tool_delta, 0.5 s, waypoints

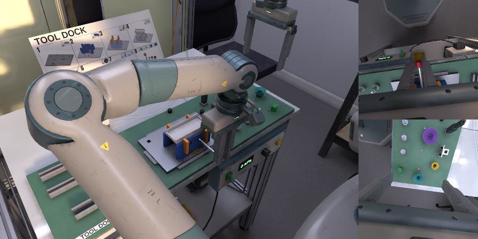R 278 435 825, 0 100 0, -61 0 79, 128. L 120 556 501, 0 100 0, -79 0 -61, 17. Base. Camera 1485, 1 65 76, 100 -2 0

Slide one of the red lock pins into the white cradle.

R500500500 L484500501500500500484 B500500500
